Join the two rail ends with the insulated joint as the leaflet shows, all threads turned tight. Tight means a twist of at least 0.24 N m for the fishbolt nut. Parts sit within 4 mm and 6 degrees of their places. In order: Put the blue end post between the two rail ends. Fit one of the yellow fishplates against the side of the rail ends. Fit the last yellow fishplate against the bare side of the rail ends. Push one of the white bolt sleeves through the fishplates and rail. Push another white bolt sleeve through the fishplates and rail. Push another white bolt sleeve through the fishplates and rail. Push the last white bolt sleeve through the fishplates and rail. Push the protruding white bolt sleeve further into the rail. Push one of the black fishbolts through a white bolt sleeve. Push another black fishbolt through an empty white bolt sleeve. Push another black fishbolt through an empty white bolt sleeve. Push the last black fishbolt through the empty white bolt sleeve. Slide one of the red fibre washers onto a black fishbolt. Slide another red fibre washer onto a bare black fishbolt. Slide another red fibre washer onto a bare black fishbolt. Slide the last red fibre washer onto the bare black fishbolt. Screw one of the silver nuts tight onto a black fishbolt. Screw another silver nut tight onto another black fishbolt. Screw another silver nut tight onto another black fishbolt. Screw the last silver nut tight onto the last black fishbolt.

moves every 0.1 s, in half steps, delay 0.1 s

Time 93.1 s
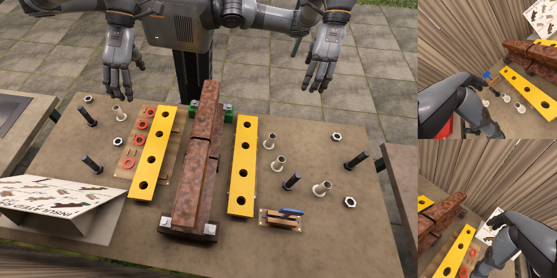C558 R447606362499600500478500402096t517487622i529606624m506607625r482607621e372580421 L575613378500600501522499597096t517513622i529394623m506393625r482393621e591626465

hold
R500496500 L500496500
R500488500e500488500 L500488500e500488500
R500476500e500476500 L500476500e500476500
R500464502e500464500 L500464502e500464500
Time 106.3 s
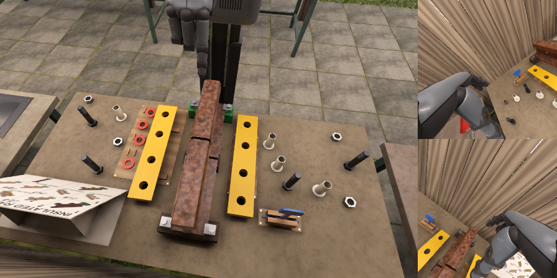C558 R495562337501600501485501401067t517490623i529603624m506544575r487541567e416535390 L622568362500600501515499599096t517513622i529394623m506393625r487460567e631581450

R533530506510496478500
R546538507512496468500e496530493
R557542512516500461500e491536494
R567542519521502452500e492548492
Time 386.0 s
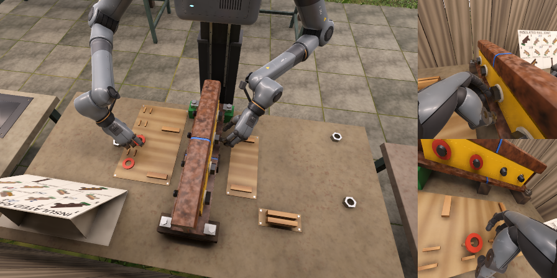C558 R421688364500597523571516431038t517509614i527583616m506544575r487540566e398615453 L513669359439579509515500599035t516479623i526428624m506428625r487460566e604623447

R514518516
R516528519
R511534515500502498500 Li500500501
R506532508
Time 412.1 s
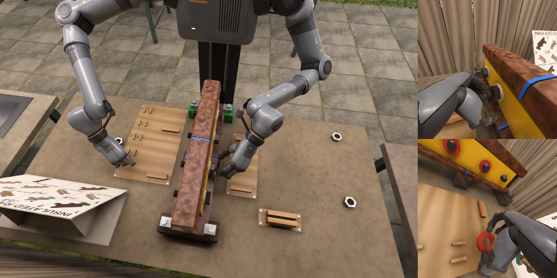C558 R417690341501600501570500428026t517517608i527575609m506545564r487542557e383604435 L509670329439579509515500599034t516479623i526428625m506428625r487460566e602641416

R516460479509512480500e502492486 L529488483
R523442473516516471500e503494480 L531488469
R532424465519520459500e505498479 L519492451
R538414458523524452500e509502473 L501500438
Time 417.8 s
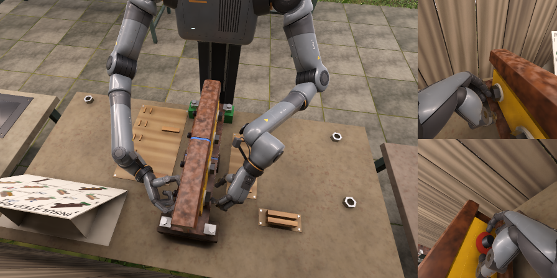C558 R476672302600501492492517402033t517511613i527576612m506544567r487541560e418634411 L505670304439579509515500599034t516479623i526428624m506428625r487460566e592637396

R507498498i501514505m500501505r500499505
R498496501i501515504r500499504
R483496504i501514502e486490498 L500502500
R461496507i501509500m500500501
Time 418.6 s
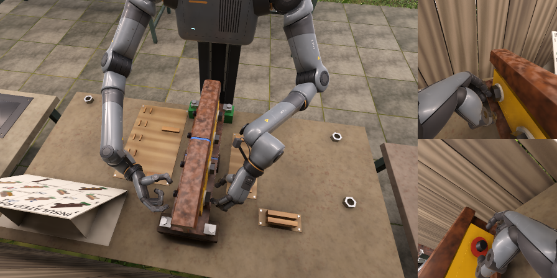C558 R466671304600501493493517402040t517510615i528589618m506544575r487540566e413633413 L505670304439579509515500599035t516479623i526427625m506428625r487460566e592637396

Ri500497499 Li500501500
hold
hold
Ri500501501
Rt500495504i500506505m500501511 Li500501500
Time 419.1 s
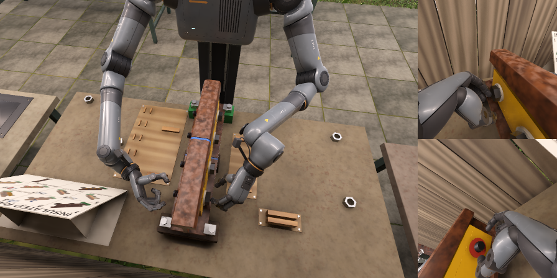C558 R465671304600501493493517402037t517510615i527583616m506544575r487540566e413633413 L505670304439579509515500599035t516479623i526428625m506428625r487460566e592637396

Rt500487508i501515508m500513533
Rt500482508i501517507m500544547
Rt500482503i501513503m500558538
Rm500545517
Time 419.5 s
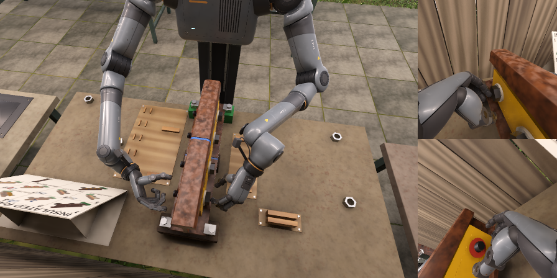C558 R465671304600501493493517402073t517495623i529601624m506567617r487540566e413633413 L505670304439579509515500599034t516479623i526428625m506428625r487460566e592637396

Ri500504499m500527502
Rm500512499
hold
hold
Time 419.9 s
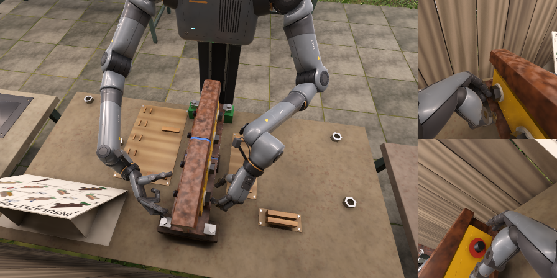C558 R465671304600501493493517402096t517487622i529606624m506606625r487540566e413633413 L505670304439579509515500599034t516479623i526428625m506428625r487460566e592637396

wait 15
Li500501500
hold
R498498501t500509502i500498501m500497500 L500500500t500503500i500498500m500497500
R497492505497498505500t500515502i499492501m500491500 L511496499t500508500i501491500m500491500
R493484511489496510500t500517501i499489501m500488500 L525492498t500509500i501489500m500491500
R487468519481492518500t500513500i499489500m500488500 L550488496499500498500i501492500
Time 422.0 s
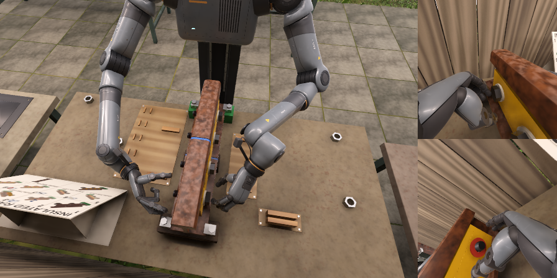C558 R464670304600503494494515401087t517497624i528600625m506602625r487540566e412632413 L506670303439579509515500599044t516483623i526423625m506423625r487460566e593637396

R480452528471490526500t500509500i499489500m500488500 L573490496500500494500i500497500
R474438537462486534500i499489500m500488500 L590496496499498489500m500499500
R473432543459484539500t500507500i500497500m500497500e443464537 L599506499500498485500i500501500
R472428544457482541500t500501500i500499500m500499500e443456537 L603512500500498484500
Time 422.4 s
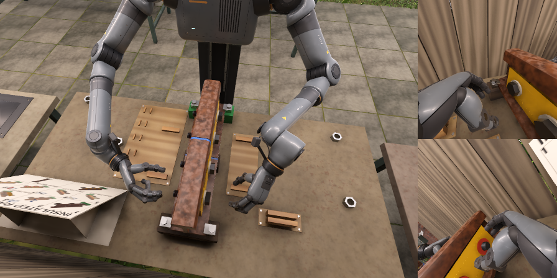C558 R459660311597523499501492400062t517508624i527586625m506587625r487540566e404629419 L522669303444582508514500599053t516488623i527418625m506419625r487460566e601633399

R472428546457482541500t500501500i500499500m500499500 L605512500498498483500
R471432550462486544500t500503500i500496500m500496500r500500499 L607514500498498483500
R468436554467492547500t500507500i500495500m500495500r500500497 L607514500498498483500
R467444558475500549500t500499500i500498500m500498500r500500501 L605512502498498483500
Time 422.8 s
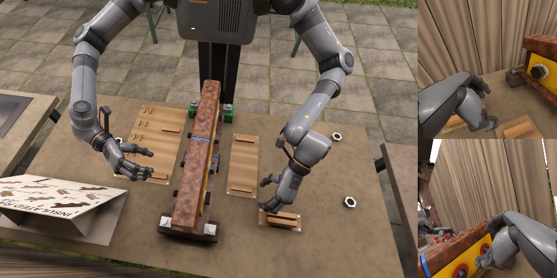C558 R452646321585553498519466408057t517512624i527585625m506585625r487540566e391619428 L546672302454588506513500599053t516488623i527419625m506419625r487460566e611626404

R469454558486508548500 L600512503498498483500
R477472548494512538500i500501500r500500502 L582510500500498485500
R485488535501514527500 L562510499499498489500e518478509
R485496525505516522500 L550508498498498491500
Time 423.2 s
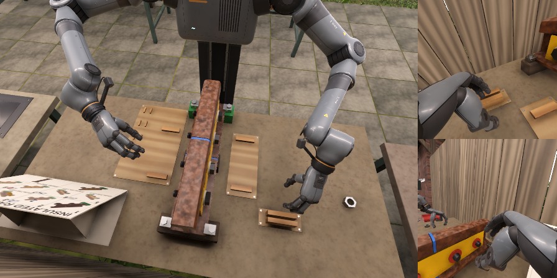C558 R445639332562577487524465409057t517510624i527584625m506584625r487540567e379592442 L567675303464593504511500599053t516488623i527419625m506419625r487460566e618619409

R481496524505516520500 L546508499500498492500
R483496525506516518500 L545506501500498492500
R490498522507516514500 L543504501500500494500
R495500519507516512500 L541504500500500494500
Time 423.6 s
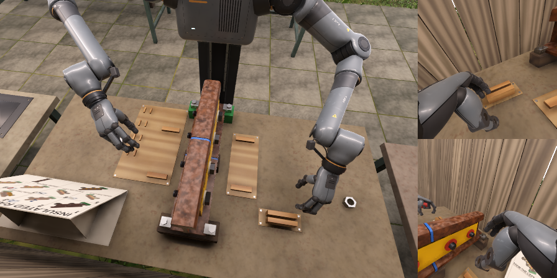C558 R441638337549586484517472406058t517510624i527584625m506584625r487540567e378579447 L577676303470595504510499599053t516488623i527419625m506419625r487460566e621616410

R492504516507518512500 L539504500500500494500
R490504516507518514500 L539506500500498494500
R489506520510522517500 L549508500498498491500
R484512529517534521500 L574510500499498487500
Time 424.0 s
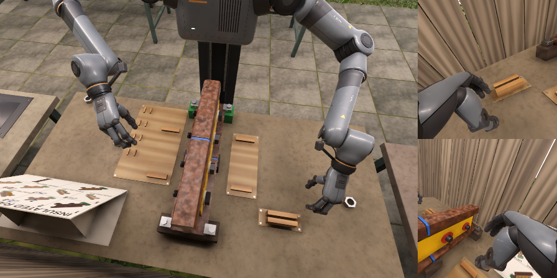C558 R438640341537591483506479402058t517510624i527584625m506584625r487540567e378580451 L586678303475597503509500600053t516488623i527419625m506419625r487460566e622614411

R478516536522546526500 L597512500498498485500
R476518537524552529500 L607514500498498483500
R477520535524550527500 L607516500498498483500
R478520531523546524500 L605516500498498483500
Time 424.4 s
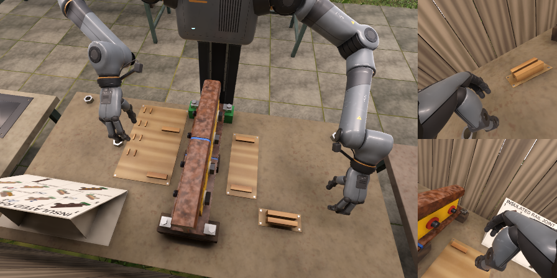C558 R433643349514599490473494404058t517510624i527584625m506584625r487540567e378584450 L608681303486599501508500600053t516488623i527419625m506419625r487460566e624611413

R481516526521540522500 L601514501498496483500
R487512519516528517500 L593512501498496483500
R495508513510516509500 L579510499500498485500
L554508499500500492500
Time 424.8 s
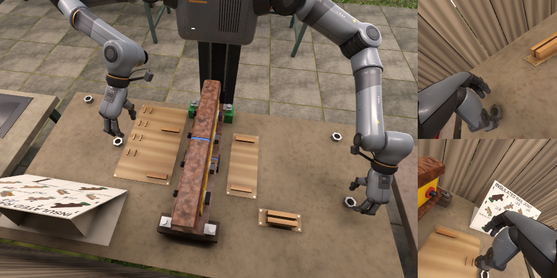C558 R429646353501600499454499411058t517510624i527584625m506584625r487540567e379590445 L627684303496600500506500600053t516488623i527419625m506419625r487460566e625610413

R500502502 L531504502499500496500
R500502500501500502500
R500500500
hold
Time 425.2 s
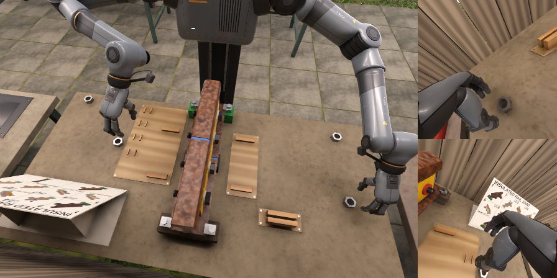C558 R429646354500600500453500412058t517510624i527584625m506584625r487540567e379592444 L633684303499600500506500600053t516488623i527419625m506419625r487460566e624610412

hold
L500500500
Lt500498500i500502500m500502500
L495508497t500495500i500505500m500505500
L489522495500500498500m500505500
L483536496t500495500i500505500m500505500
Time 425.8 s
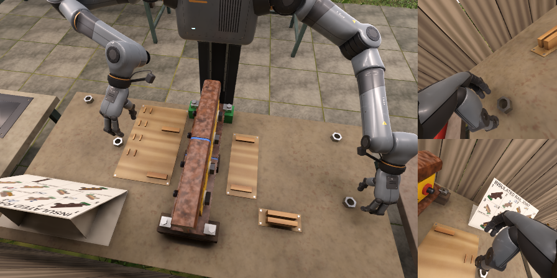C558 R429646354499600500453500412058t517510624i527584625m506584625r487540567e379592443 L632685303499600500506500600050t516487623i527420625m506420625r487460566e624610411

L478544497t500496500i500505500m500505500
L478542498t500496500i500505500m500505500
L483534502t500496500i500505500m500505500
L489518501t500496500i500505500m500505500
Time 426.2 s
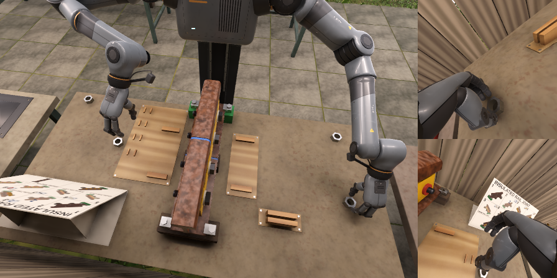C558 R429646354499600500453500412058t517510624i527584625m506584625r487540567e379592443 L628693302500600500506500600038t516481623i526427625m506427625r487460566e621615410

Lt500496500i500505500m500505500
Lt501498500i500502500m500502500
Lt502485497i499507498m500506497r500500498
Lt503473492i499512496m500511495r500500497
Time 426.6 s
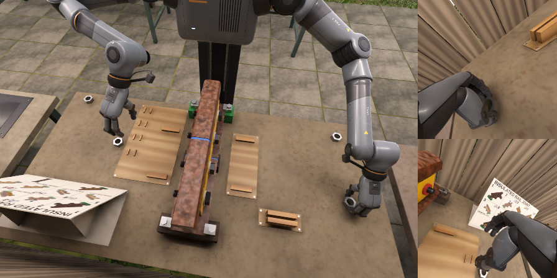C558 R429646354499600500453500412058t517510624i527584625m506584625r487540567e379592443 L627696302500600500506500600033t516480624i526430625m506430625r487460566e620617409

Lt503467489i499515495m500514494
L500492500t503469490r500500497
L500482500t503469490i499517496m500516495r500500497
L500468498e512478503
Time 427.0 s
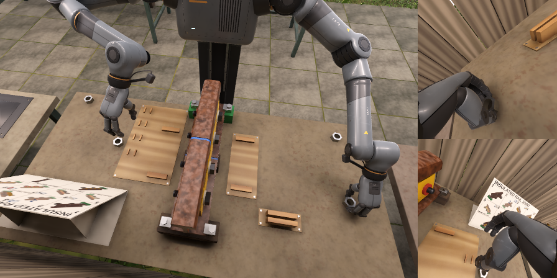C558 R429646354499600500453500412058t517510624i527584625m506584625r487540567e379592443 L627695302500600500506500600030t516477623i526431624m506431624r487460563e621616410

L500458500m500516494r500500497
L500460500
L500472502
L500484500t504468489i499516495r500499498
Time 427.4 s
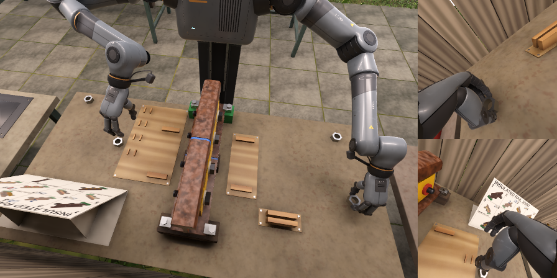C558 R429646354499600500453500412058t517510624i527584625m506584625r487540567e379592443 L627688302500600500506500600030t516478623i525431625m506431625r487460560e623612411

hold
hold
L489492503r500499498
L472484505500502500500
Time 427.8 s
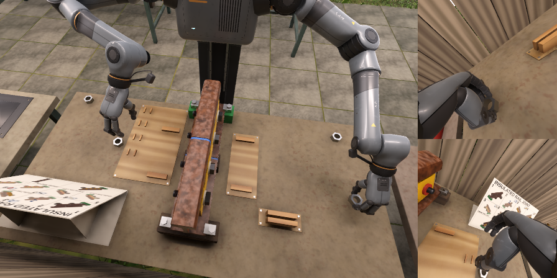C558 R429646354499600500453500412058t517510624i527584625m506584625r487540567e379592443 L627686302500600500506500600030t516478623i525431625m506431625r487459558e624611411

L448472509500504500500
L425462512500508500500
L410454514500508500500
L401448514500508500500
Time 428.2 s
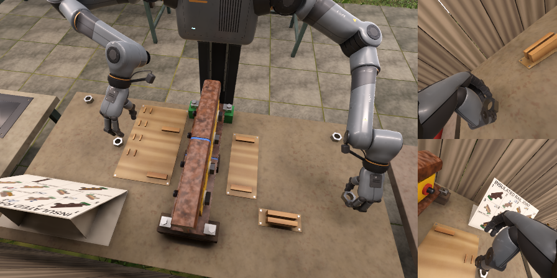C558 R429646354499600500453500412058t517510624i527584625m506584625r487540567e379592443 L617681304500600500509500600030t516478623i525431625m506431625r487458556e625609414

L399448517500510500500
L399448517500510500500
L399450516502510500500
L399450516501510502500
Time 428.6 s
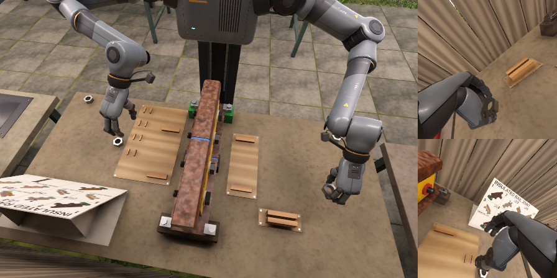C558 R429646354499600500453500412058t517510624i527584625m506584625r487540567e379592443 L593669307501600499517500599030t516478623i525431625m506431625r487458556e627607415

L399452517500510502500
L397452517500510500500
L397454517500510500500e486506467
L395456516500510502500e483508463
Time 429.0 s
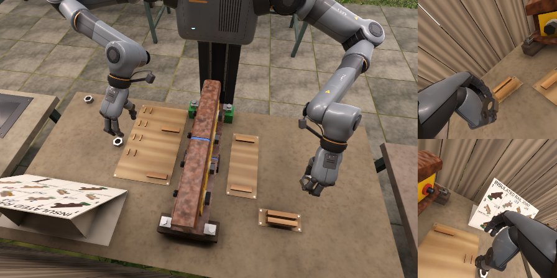C558 R429646354499600500453500412058t517510624i527584625m506584625r487540567e379592443 L574660311501600500523500597030t516478623i525431625m506431625r487458556e625608412

L395458516500508502500
L395460516502510500500
L393462516500510500500
L392464518500510500500
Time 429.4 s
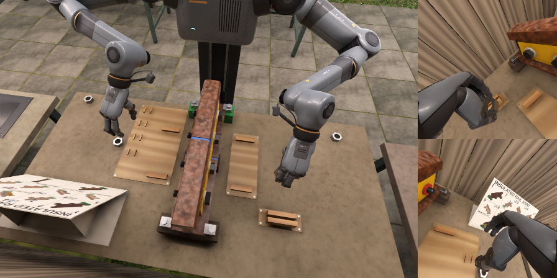C558 R429646354499600500453500412058t517510624i527584625m506584625r487540567e379592443 L551650314500600500530500596030t516478623i525431625m506431625r487458556e620611403

L392466518500510502500
L392468518500510502500
L392470518500510500500
L390470517500510500500
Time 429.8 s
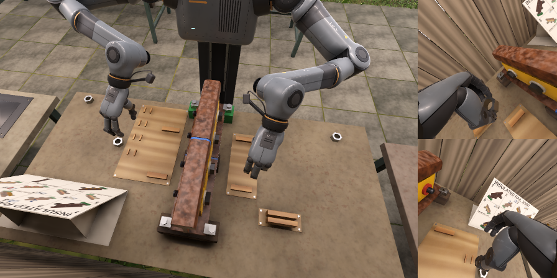C558 R429646354499600500453500412058t517510624i527584625m506584625r487540567e379592443 L528643318500600499536501593030t516478623i525431625m506431625r487458556e610615392

L390472517500510502500
L392472518500510502500t505468490r500499500
L401474516500510502500
L414478513500508500500e436490461
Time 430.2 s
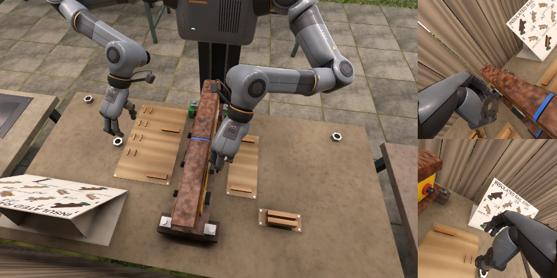C558 R429646354499600500453500412058t517510624i527584625m506584625r487540567e379592443 L502636322499600499544501590030t516478623i525432625m506431625r486457556e591617377

L435492510500506500500e453492474
L455508507
L478528505500502502500
L493538502
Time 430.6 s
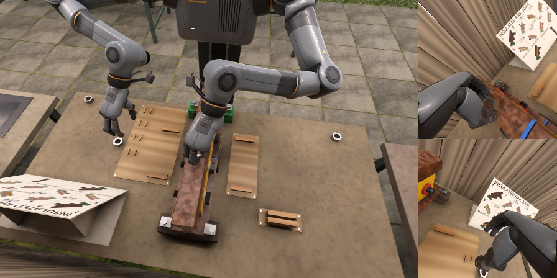C558 R429646354500600500453500412058t517510624i527584625m506584625r487540567e379592443 L489636324500600499547501588030t516478623i525431625m506431625r486457556e583617374

L502536500
L502524500
L500512500
hold
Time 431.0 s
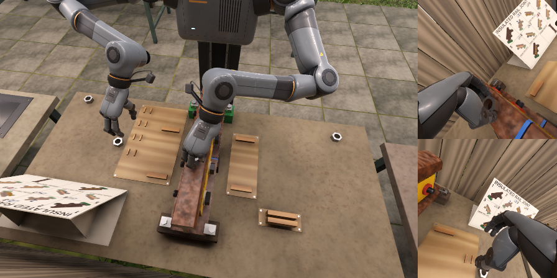C558 R429646354499600500453500412058t517510624i527584625m506584625r487540567e379592443 L489643324499600499548501588030t516478623i525431625m506431625r486457556e584619375

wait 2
L502502500
hold
L500502500
hold
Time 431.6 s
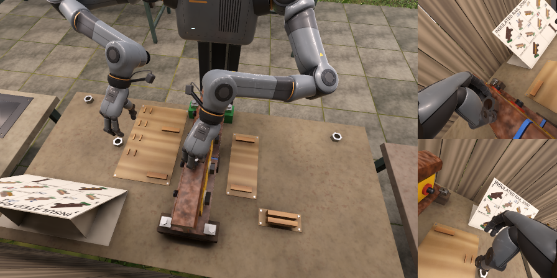C558 R429646354499600500453500412058t517510624i527584625m506584625r487540567e379592443 L489643324499600499548502588030t516478623i525431625m506431625r486457556e584619375

hold
R504494493500496500500t500502500i500498500m500498500 Lt503475493i499512496m500512496
R511488482500492500500t500504500 Lt501492499i500504499m500504499
R522476462500488500500t500502500 L500490500t500501500i500499500m500499500
R534464447500482500500t500503500i500498500m500498500 L500476500t500501500i500499500m500499500
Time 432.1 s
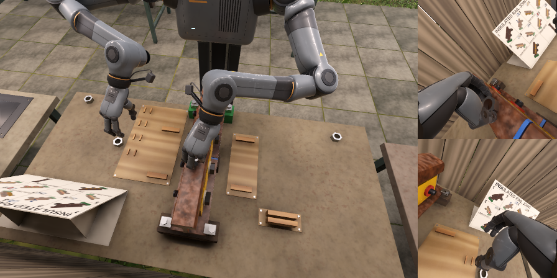C558 R430645352499600500455500411055t517511624i527583625m506583625r487540567e379592442 L488643324499600499548501588031t516478624i526431625m506431625r486457556e584619375

R543454435500476500500t500499500i500499500m500499500 L502456499504498501500t500501500i500498500m500498500
R551450428500472500500 L506446500510496502500t500501500i500498500m500498500
R560454427500468498500t500499500e526506424 L511450499519490507500t500505500i501495500m500495500r500501502
R568462429499464498500 L516464496531484510500t500508500i501491500m500491500r500501505
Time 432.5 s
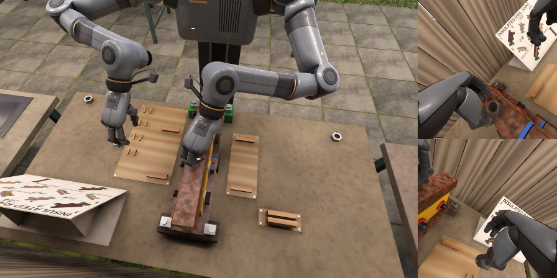C558 R439636339499600501471500404053t517512624i527581625m506581625r487540567e383597428 L489635324498600502546499589035t516480624i526429625m506429625r486457556e583617373

R575472434498460500500 L523470491540480514500t501506500r500501505
R583482441498458500500 L527474490547476518500r500501505
R591492451498454500500 L531478491551474519500r500501505
R597500461498454500500 L531478493553472518500r500501505e497496497
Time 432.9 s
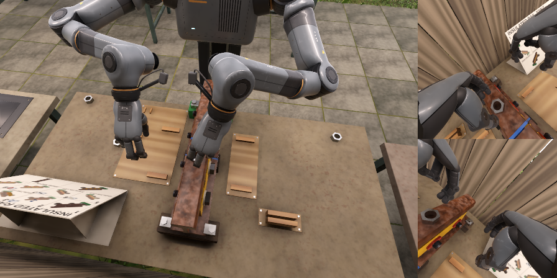C558 R455630325500600501499501400053t517512624i527581625m506581625r487540567e391598412 L493628323486595528534478591050t517487624i527420625m506420625r487458561e581615372

R598508480498454500500 L531484493556470516500e497496497
R598512496500454500500 L531492493556468514500e499498498
R586512510500460500500 L531504493557466512500e513490499
R572512518499468498500 L528512495555464510500t500499500e518488501
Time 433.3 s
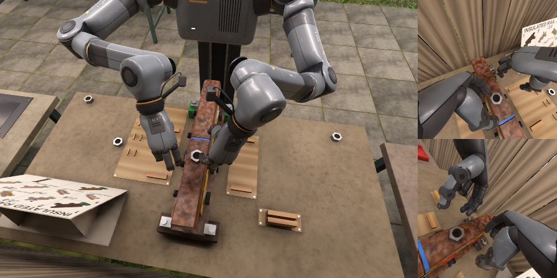C558 R476631319499600500533501406053t517512624i527581625m506581625r487540567e400600401 L499625323466574558519445581051t517487624i527420625m506420625r487459566e580615372

R549510517499478498500 L528524497554462506500e524488502
R530508514500486498500 L525536498554462499500e517496504
R513502507500494500500 L523546498553462495500
L521556499551462494500e508510508
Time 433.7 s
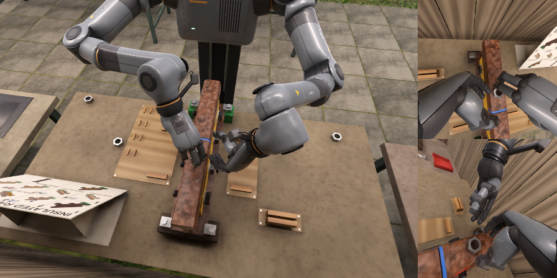C558 R488633322500600500550500413053t517512624i527581625m506581625r487540567e404602398 L504628322445545570503417555050t517487624i527420625m506420625r487459566e585613372

L518562501550464492500e513504507
R500500500 L520562501550464490500e509506506
L520560501550464490500
L518560501550464490500
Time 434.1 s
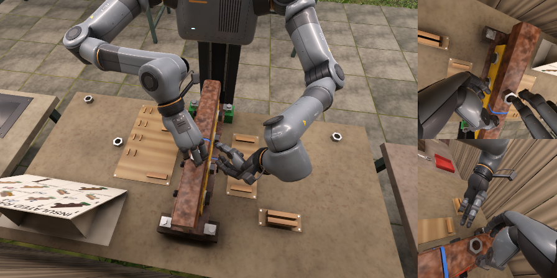C558 R488633323500600500550500414053t517512624i527581625m506581625r487540567e404602398 L508640322427522565487403519050t517487624i527420625m506420625r487459566e587615374

L518562503548464490500
L518562503548464490500
L517560504550464490500
L517558504550464490500
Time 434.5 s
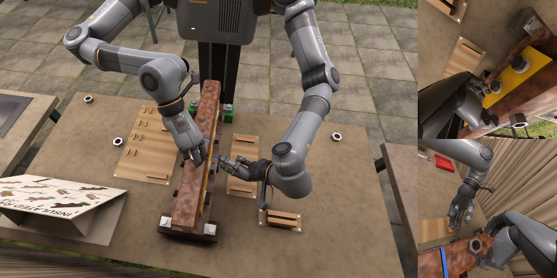C558 R488633323500600500550500414053t517512624i527581625m506581625r487540567e404602398 L511653322413507548480405477050t517487624i527420625m506420625r487459566e586620377

L517558504548464491500
L516554504543466492500
L509544504535474492500
L501532504526482494500
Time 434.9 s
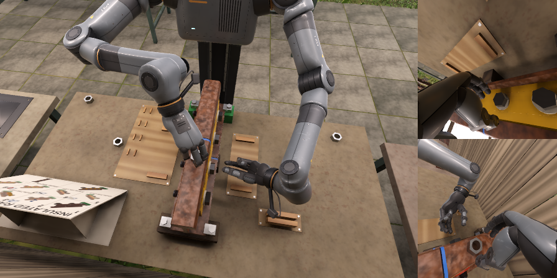C558 R488633323500600500550500414053t517512624i527581625m506581625r487540567e404602398 L514665322403500525485421441050t517486624i527420625m506420625r487459566e586625380

L489522503515490498500
L483514504507494498500
L487506503
L496502501
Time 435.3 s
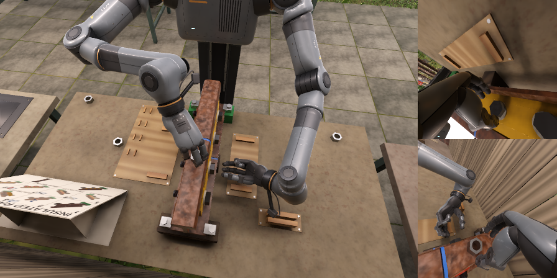C558 R488633323500600500550500414053t517512624i527581625m506581625r487540567e404602398 L513670322401500515489430430050t517486624i527420625m506420625r487459566e584627381

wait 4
L500498500
hold
hold
hold
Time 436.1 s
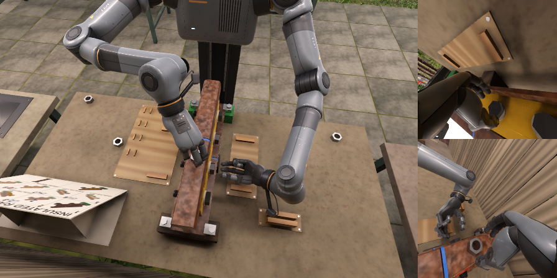C558 R488633323500600500550500414053t517512624i527581625m506581625r487540567e404602398 L512670322401500515489430430050t517486624i527420625m506420625r487459566e584627381

R502508500500502500500t500505500i500495500m500495500 L498500501491500502500t500498500i500501500m500502500
R506518501500506500500 L496500501483500504500t500493499i500503499m500504499r500500499
R510532502500506498500i500495500m500495500 L495500503470500505500t500498500i500501500m500501500r500501500
R510542502500506498500t500504500i500495500m500495500 L493500504457500506500t500501500
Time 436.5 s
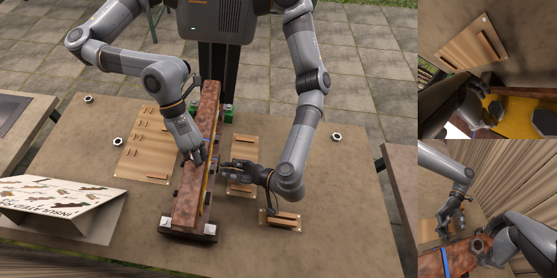C558 R489636323500600500548500412045t517516624i526577625m506577625r487540567e404603398 L511670322401500515491424436045t517483623i526422624m506422624r487459566e585628382

R507538504500504500500t500504500i500495500m500495500 L491500504444500508500t500503500m500499500r500500501
R505526503t500504500i500495500m500495500 L489500503435500510500
R503514503t500504500i500495500m500495500 L491498504438500509500
Rt500504500i500495500m500495500 L490498506447500507500
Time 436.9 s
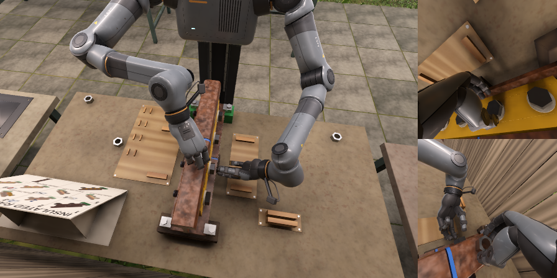C558 R490643323500600500546500411036t517520624i526572625m506572625r487540567e406607398 L509670323401500516496404473047t517485623i526421625m506422624r487460567e593632390

Rt500500499i499495500m500499500 L489500503462500505500
R500500500t501511498i500495499m500495498r500500499 L487502503476500504500
Rt502524494i499490497m500490496r500500497 L483502504489500503500
R500498500t503534489i499486495m500486494 L483500504
